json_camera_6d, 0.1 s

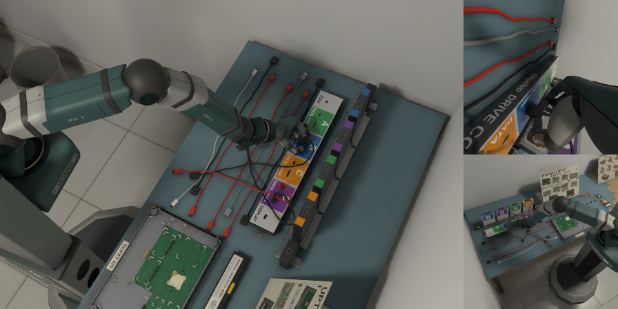R 218 -25 1537, 74 61 29, 47 -77 43, 9, tips 17 30 107, 18 63 108, 6 44 63. Base. Camera 1431, -7 -44 -89
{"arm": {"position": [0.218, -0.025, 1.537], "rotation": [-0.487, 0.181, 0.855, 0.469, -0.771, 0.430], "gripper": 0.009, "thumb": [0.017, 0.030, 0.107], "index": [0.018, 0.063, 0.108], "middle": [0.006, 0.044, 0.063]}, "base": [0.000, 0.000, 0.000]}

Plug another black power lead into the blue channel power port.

{"arm": {"position": [0.218, -0.023, 1.538], "rotation": [-0.462, 0.142, 0.876, 0.487, -0.784, 0.384], "gripper": 0.000, "thumb": [0.019, 0.039, 0.103], "index": [0.019, 0.055, 0.104], "middle": [0.006, 0.045, 0.063]}, "base": [0.000, 0.000, 0.000]}
